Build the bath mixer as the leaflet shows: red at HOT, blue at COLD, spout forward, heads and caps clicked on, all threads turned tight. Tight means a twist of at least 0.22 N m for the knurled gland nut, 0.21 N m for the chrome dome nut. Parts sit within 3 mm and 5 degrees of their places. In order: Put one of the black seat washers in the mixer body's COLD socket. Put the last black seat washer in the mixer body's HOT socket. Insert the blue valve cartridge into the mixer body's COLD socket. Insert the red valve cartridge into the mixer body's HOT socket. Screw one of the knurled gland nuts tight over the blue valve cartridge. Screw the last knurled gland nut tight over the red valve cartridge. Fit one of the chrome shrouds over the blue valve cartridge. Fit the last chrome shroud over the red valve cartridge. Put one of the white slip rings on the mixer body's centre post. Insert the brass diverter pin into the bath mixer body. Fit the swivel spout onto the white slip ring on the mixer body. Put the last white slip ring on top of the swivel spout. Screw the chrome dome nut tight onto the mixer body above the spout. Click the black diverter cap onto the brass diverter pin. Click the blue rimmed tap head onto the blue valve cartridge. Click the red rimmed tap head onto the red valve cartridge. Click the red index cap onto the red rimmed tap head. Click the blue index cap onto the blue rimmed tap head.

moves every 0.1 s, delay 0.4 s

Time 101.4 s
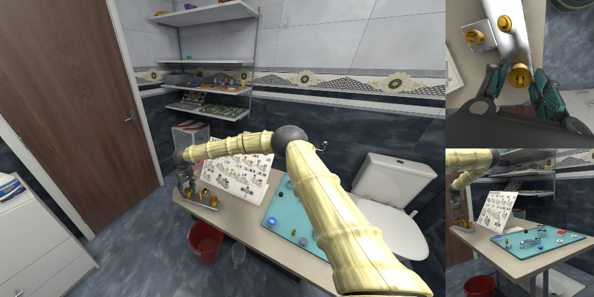C531 R449659400500600500422500437051e555560360

R500500500500523500490e498498500
R500500500500538500500
R500500500500546500500e494489498
R499500500500549500500e494490498
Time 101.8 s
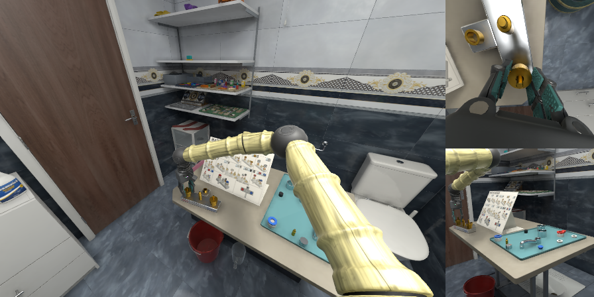C531 R449659400500600500422500437040e555559360

R499500500500551500500
R499500500499552500500e492487497
R499500500499553500500e493488497
R499500500499553500500
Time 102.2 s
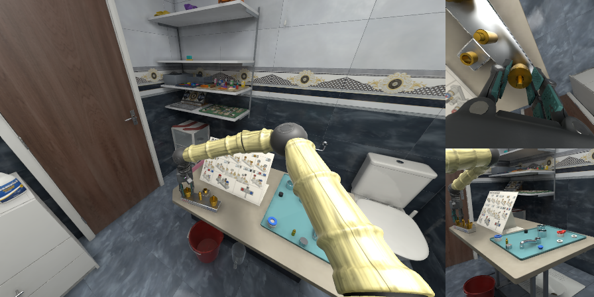C531 R450659400500600500402500482040e553556360

R499500500500554500500e491486496
R499500500500554500500
R499500500499554500500e489485495
R499500500500553500500
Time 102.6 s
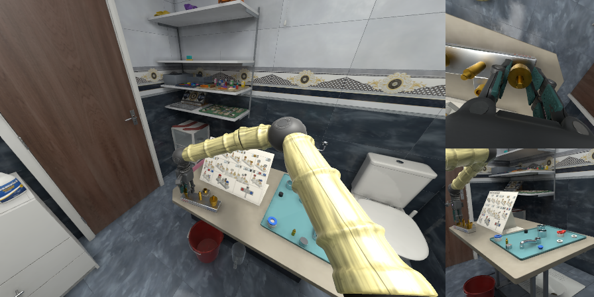C531 R449659400500600500423500564040e549549358

R499500501500554500500e487484494
R499500501499554501500
R499500501500553501500e485484493
R499500501500553500500
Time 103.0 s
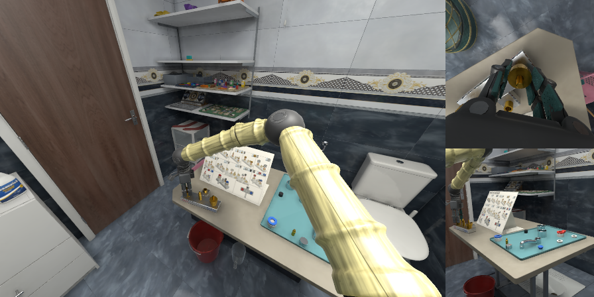C531 R450659400500600500484500599040e546545357

R499500501500554500500e482483491
R499500501500554501500
R499500501500554501500
R499500501500554501500e478483488
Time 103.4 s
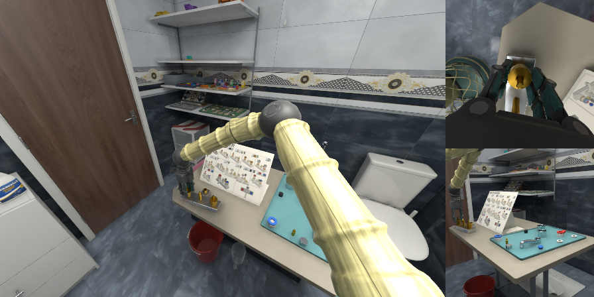C531 R450659400500600500560500580040e540537354

R499500501500554501500
R499500501500553501500e478485487
R499500501500554501500
R499500501500552501500
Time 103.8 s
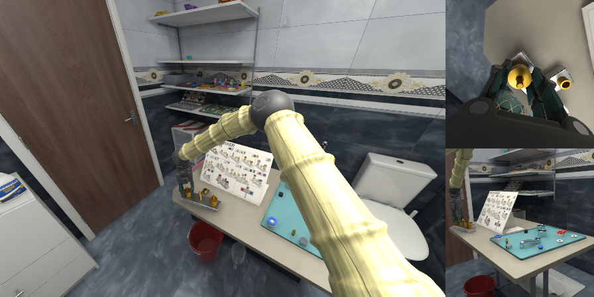C531 R450659400500600500599500512040e531529349

R499500501500546501500e478490487
R499500501501535500500e488495493
R499500501501519500500
hold
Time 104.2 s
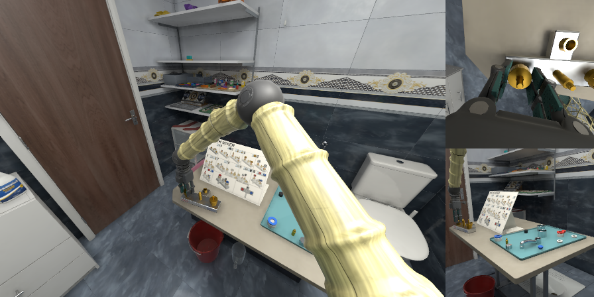C531 R450659400500600499577499436040e521523343

hold
R500500500500500500500
hold
hold
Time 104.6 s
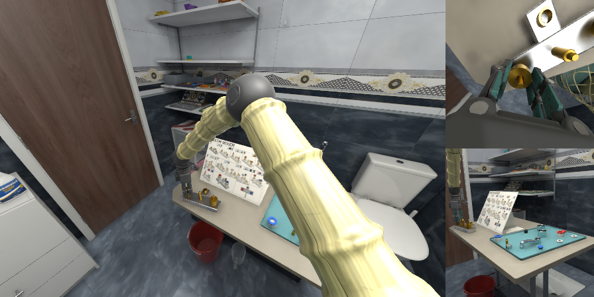C531 R449659400500600500534499406040e515520340

hold
hold
R499500500500500500510
hold
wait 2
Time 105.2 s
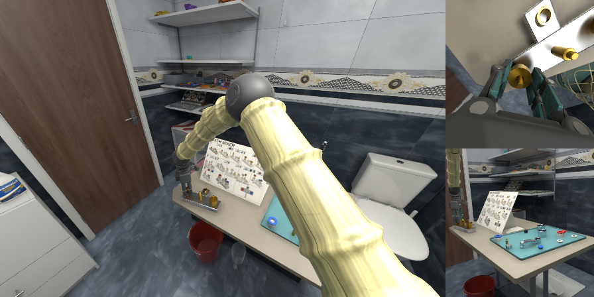C531 R450659400500600500534499406040e515520340

R500500500500490500500
R500500500501474500500
R501500501501461500500e521509512
R500500500500452500500
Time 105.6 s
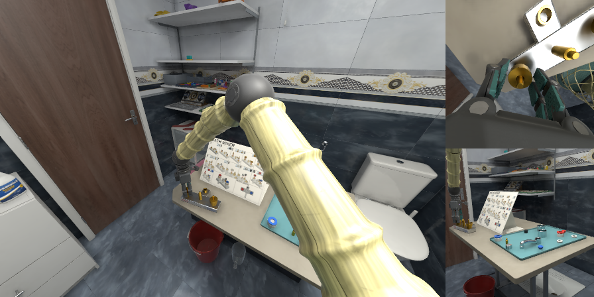C531 R449659400500600500534499406050e515520340

R500500500500448500500
R500500500500446500500e526517515
R500499500500446500500
R501500500500447500500e524518513
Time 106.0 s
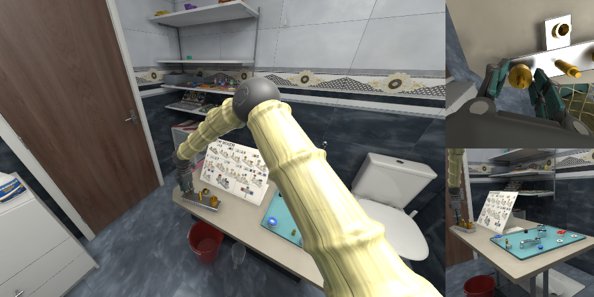C531 R450659400500600500570500429050e520522342

R500500500501447500500
R499500500501447500500e520518510
R499500499500446499500
R501500500500446499500e518520509
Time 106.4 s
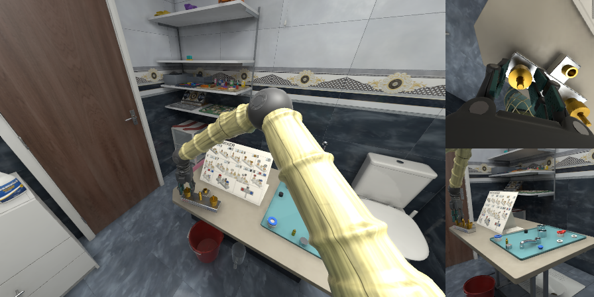C531 R449659400500600500600500503050e531529349

R500500500500446500500
R500501499500447500500e516518507
R500500499501447500500
R500500500500447500500e513517506
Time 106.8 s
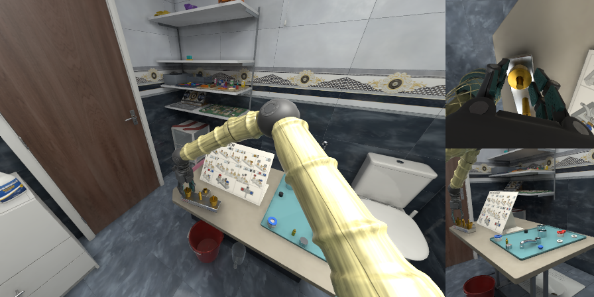C531 R449659400500600500567500574050e539537353

R499499500500447500500
R500501499500446500500e510517505
R500500500501447500500
R500500500501449500500e509513503
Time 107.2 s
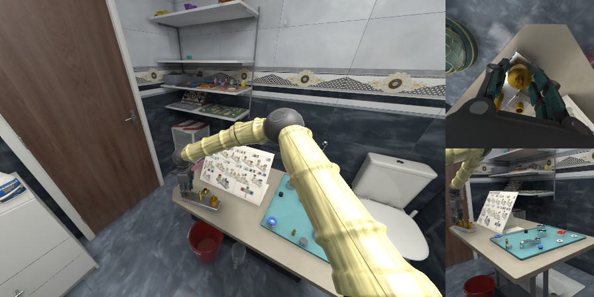C531 R450659400500600500493500600050e546544356

R500499500500449500500
R500501499500448500500e508514503
R500500500500449500500
R500500500501449500500e505513503
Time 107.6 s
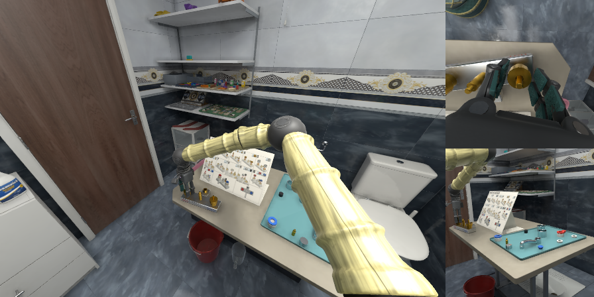C531 R449659400500600500424500565050e550551358

R499500500501451500500
R500501499500456500500e504511502
R500499500500465500500
R500500500500481500500
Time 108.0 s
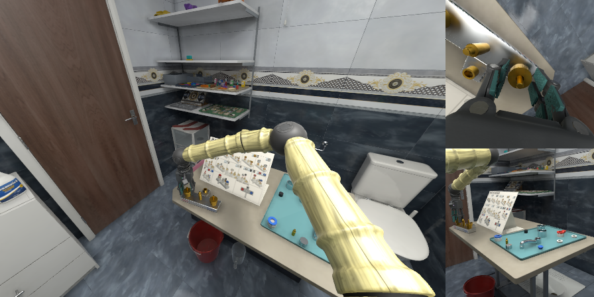C531 R450659400500600500400500492050e553556359

hold
hold
hold
R500500500500500500460
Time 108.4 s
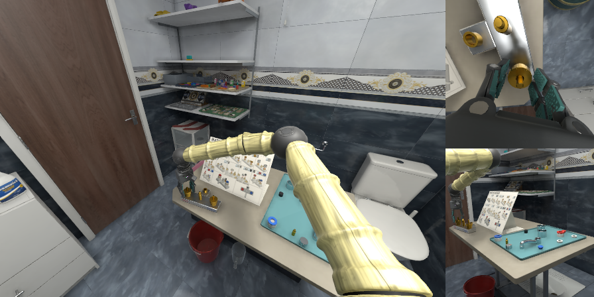C531 R449659400500600500421500438050e555560360

R500500500500500500460
R500500499500500500460
R500500500500500500490
R500500500500505500490
R500500500500520500490e499499500
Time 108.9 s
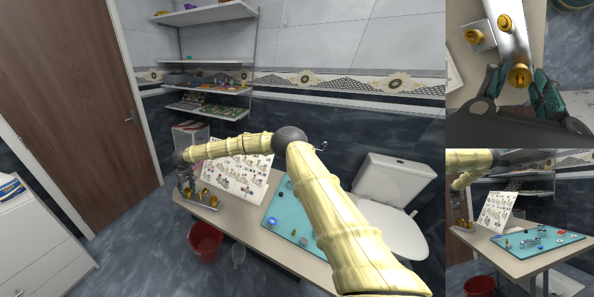C531 R449659400500600500422500437048e555561360

R500500500500535500500
R500500500500545500500e495492499
R499500500500550500500
R499500500500551500500e493489498
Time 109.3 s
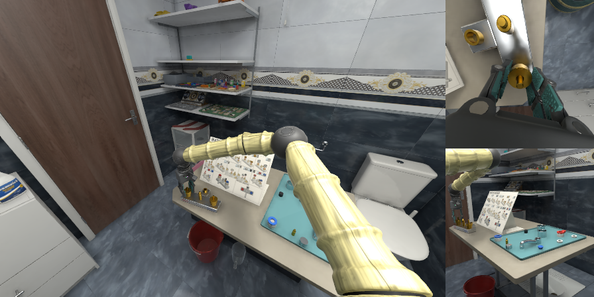C531 R449659400500600500421500439040e555560360

R499500500500551500500
R499500500499552500500e494488497
R499500500499552500500e494489497
R499500500500552500500
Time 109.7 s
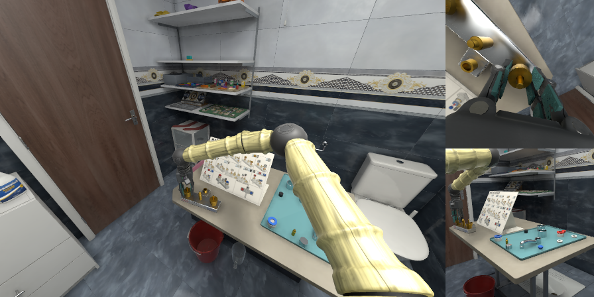C531 R450659400500600500400500497040e553557360

R499500500500553500500e492486496
R499500500500554500500
R499500501500554500500e489487496
R499500501500554500500
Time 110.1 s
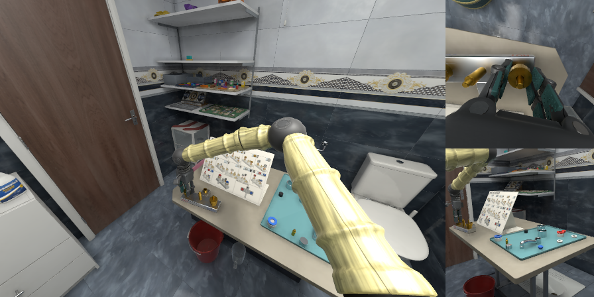C531 R450659400500600500433500574040e549550358

R499500501499554501500
R499500501499554501500e486484494
R499500501500554500500e486486494
R499500501500553500500
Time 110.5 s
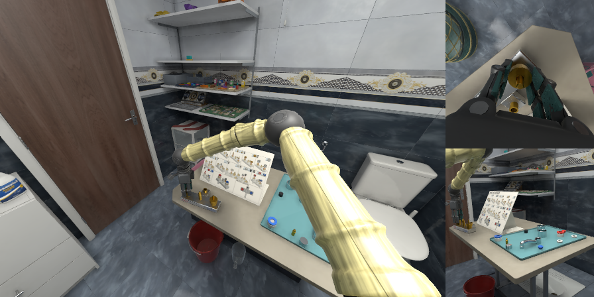C531 R450659400500600500497500600040e546545357

R499500501500554501500
R499500501500554501500e481482490
R499500501500554501500
R499500501500554501500e479484489
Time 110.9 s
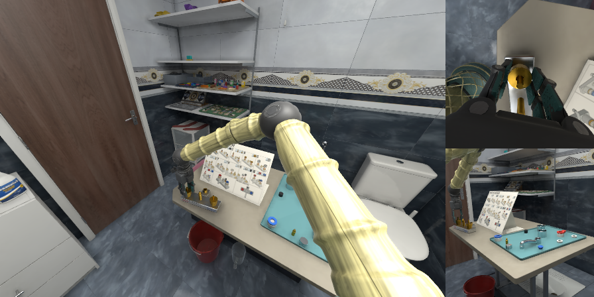C531 R450659400500600500571500570040e540538354

R499500501500553501500
R499500501500553501500e476485487
R499500501500553500500
R499500501500548500500e476487487
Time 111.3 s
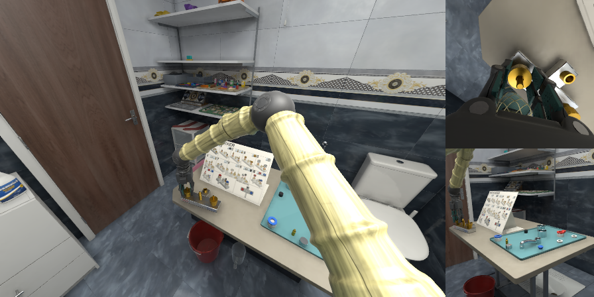C531 R449659400500600500600500497040e532530349

R499500501500540500500
R499500501500524500500
hold
hold
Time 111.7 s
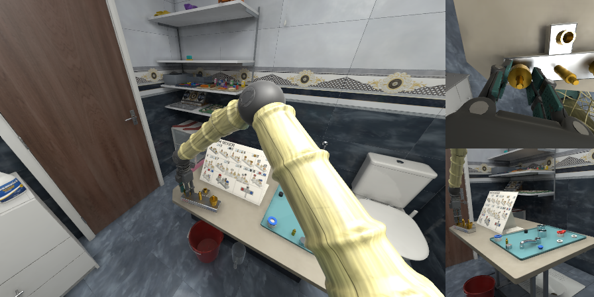C531 R449659400500600499567500426040e522523344

R500500500500500500500
hold
hold
hold
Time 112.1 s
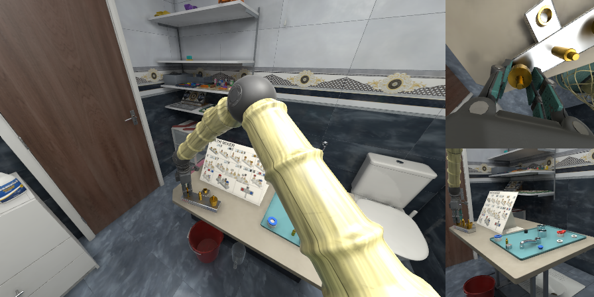C531 R450659400500600500534500406040e516521341

R500500500500499500511
hold
R500500500500500500500
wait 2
R499500500500488500500
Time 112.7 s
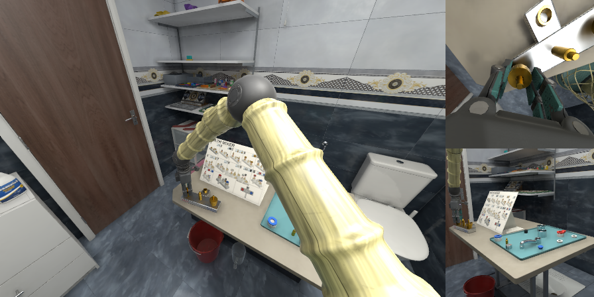C531 R450659400500600500535500406046e516521341

R499500501501471500500
R500500501501458500500e522510512
R500500500500451499500
R500500499500448499500e526516515
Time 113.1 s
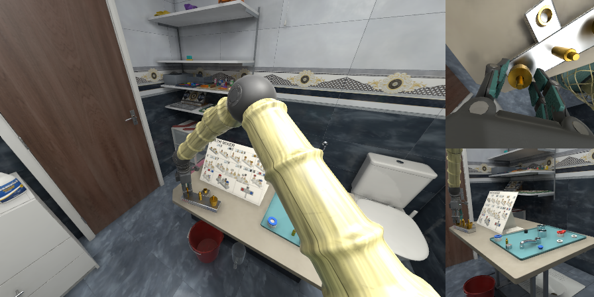C531 R450659400500600500534500406051e516521340

R500500500500446500500
R500500500500446500500
R500500500500446500500e522518511
R500499499500447500500
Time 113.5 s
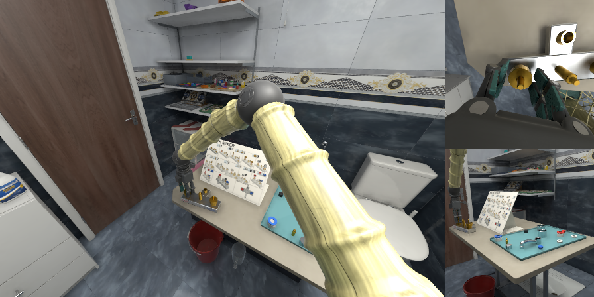C531 R449659400500600500580500440051e524525345

R500500500500447500500e521519510
R500500500501447500500
R500501500501446500500e517519509
R499500499500446500500
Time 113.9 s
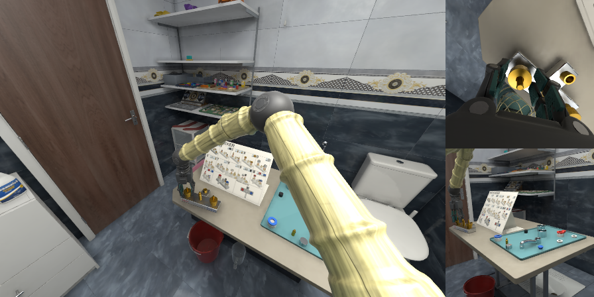C531 R449659400500600500599500516051e534532351

R500500499500447500500e514518507
R500500500500446500500
R500500500501446500500e512518506
R500500500501446500500
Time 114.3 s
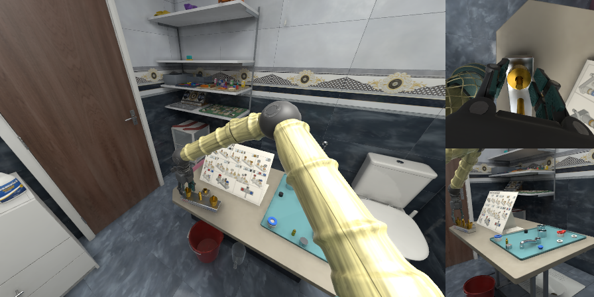C531 R449659400500600500556500583051e542540355

R500500500500446500500e509515504
R500500500500448500500e508515504
R500500499501448500500e508514504
R500500499501448500500
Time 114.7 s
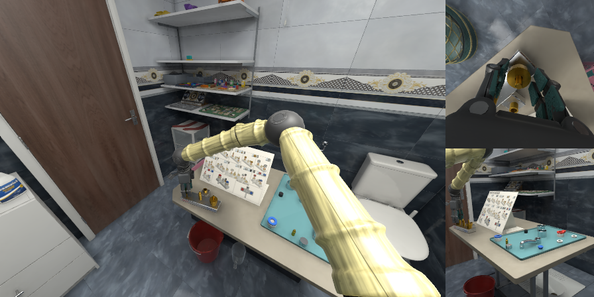C531 R449659400500600500479500598051e548547357

R500500499500449500500e505513503
R499500500500449500500
R500500500501449500500e507512502
R500500500501452500500
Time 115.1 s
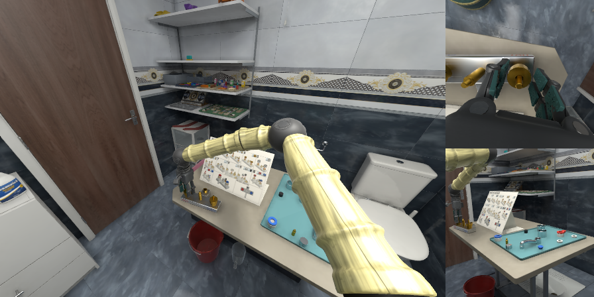C531 R449659400500600500415500553051e552554359

R500500500500457500500e503511502
R499500500500468500500
R500501500500485500500
R500499500
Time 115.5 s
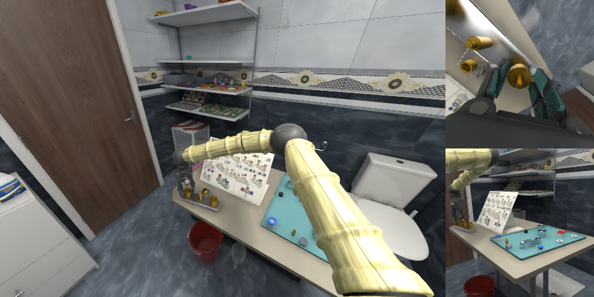C531 R449659400500600500402500479051e554559360

R500499499500500500500
hold
R500500500500500500460
R500500500500500500460
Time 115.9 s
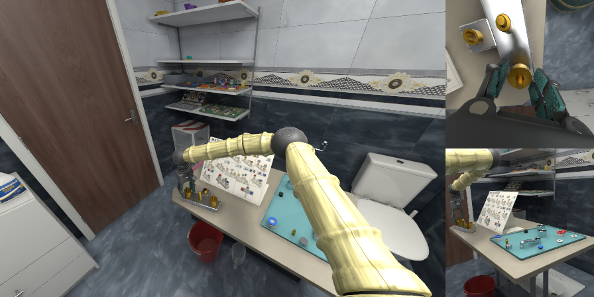C531 R449659400500600500422500437051e555561360

R500500500500500500460
R500500500500500500490
R500500500500508500490
R500500500500523500490e497497500
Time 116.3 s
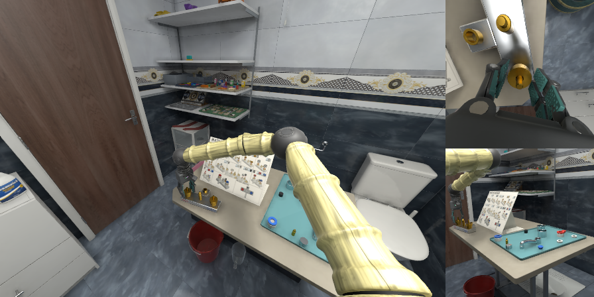C531 R449659400500600500422500437048e555561360

R500500500500537500500
R500500500500546500500e495492499
R500500500500550500500
R499500500499551500500e495490498
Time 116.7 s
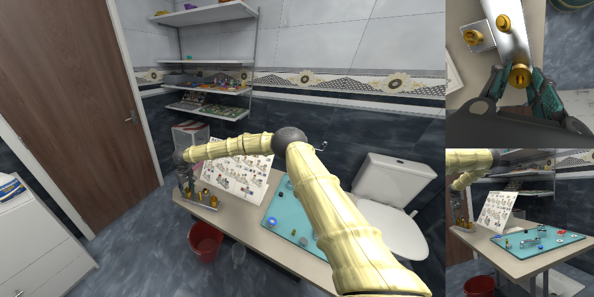C531 R449659400500600500420500441040e555561360

R499500500499551500500
R499500500500550500500e494488497
R499500500500550500500
R499500500500550500500e493488497
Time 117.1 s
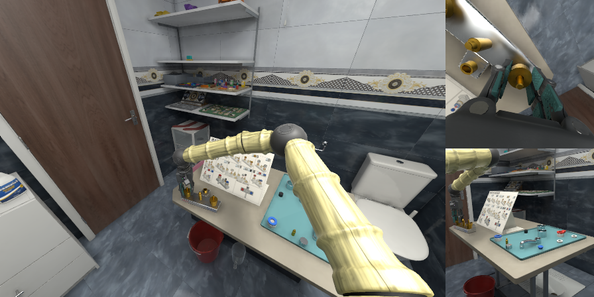C531 R449660400500600500401500511040e553556360

R499500500500551500500
R499500500500551500500e491487496
R499500500500551500500
R499500500499551500500e489486495
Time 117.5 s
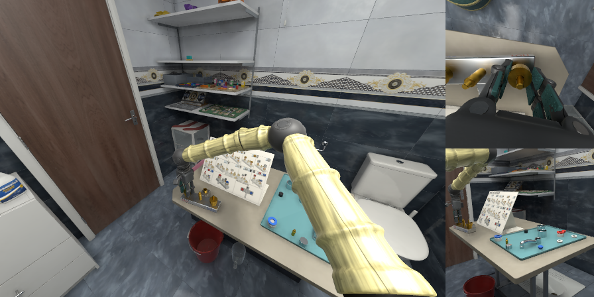C531 R450659400500600500428500570040e550552359

R498500501499550500500
R498500501499550500500e488487495
R498500501500551501500
R499500501500551501500e486484493
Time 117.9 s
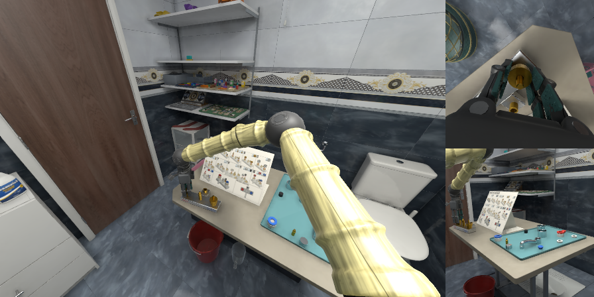C531 R450659400500600500497500600040e547546357

R499500501500548501500
R499500501500543501500e487486493
R499500501500535500500
R499500501500525500500
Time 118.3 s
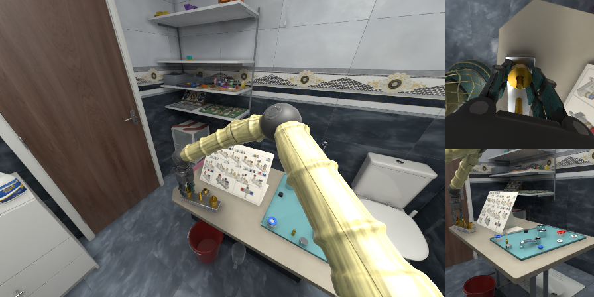C531 R450660400500600500566500575040e541539354

R499500501500518501500e495495497
R499500501500516501500
R499500501500516501500
R499500501500516501500e495496498
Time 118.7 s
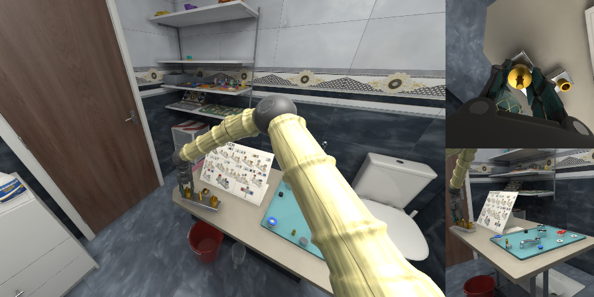C531 R450660400500600500598500520039e535533351

R499500501500516501500
R499500501500517500500
R499500501500516500500e495496497
R500500500500494500500
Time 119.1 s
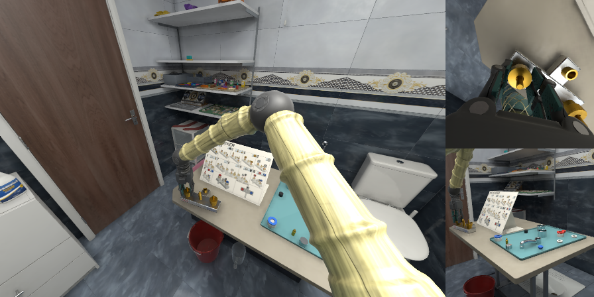C531 R450659400500600500600500495039e532531350

hold
hold
hold
hold
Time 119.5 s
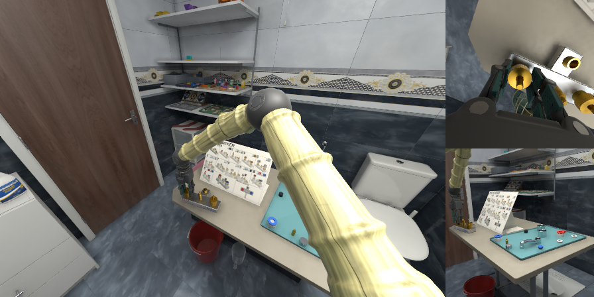C531 R450660400500600500596499474040e530529349

R500500500500499500531
hold
hold
hold
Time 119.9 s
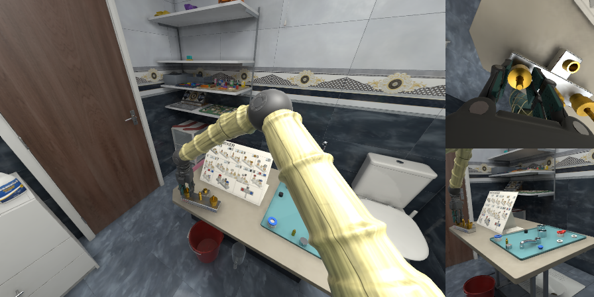C531 R450660400500600499598500482039e531530349

hold
hold
R499493499
R499480499
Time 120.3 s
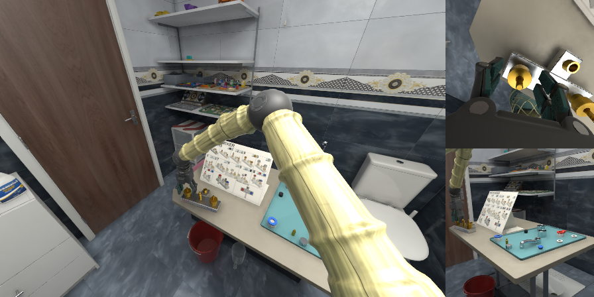C531 R450660400500600499598500482071e531530349

R507468498
R523461495e526471490
R539465492e539468489
R552478489e545472489
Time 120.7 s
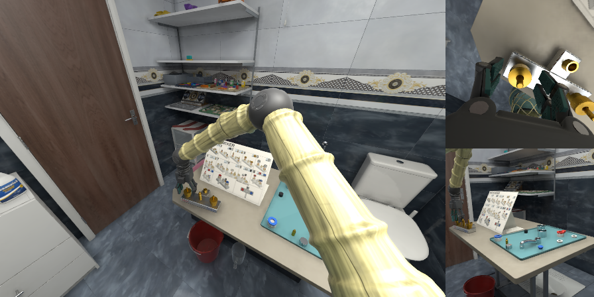C531 R449658399500600499598500483071e531529349

R559490487500501500500e547476489
R561498486500502500500e547481489
R562500486499502499500e546484488
R562501487499502499500e544486487
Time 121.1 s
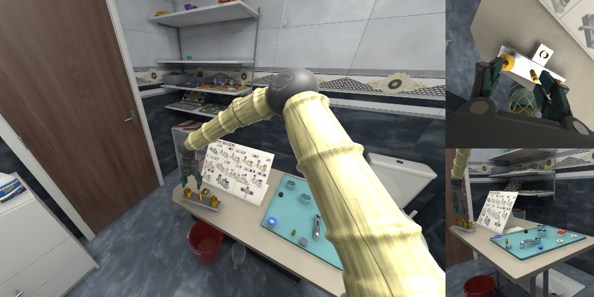C531 R461643397500600500598500483071e541518345

R561502487499503499500e543487486
R561502487500503499500e543489485
R562502487500503500500
R561502487
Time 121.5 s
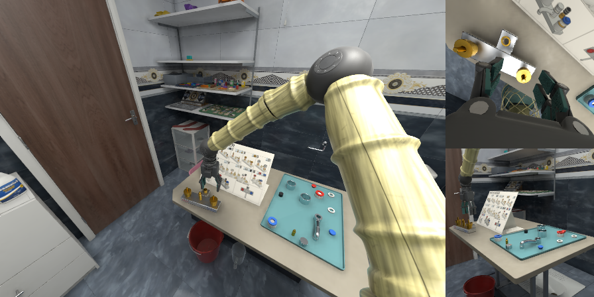C531 R491642390500600500598500480071e566506338

R561502487499503499500e544492480
R561502486499503499500e543495479
R561502486500503499500e543496477
R561501487500503499500e543497476
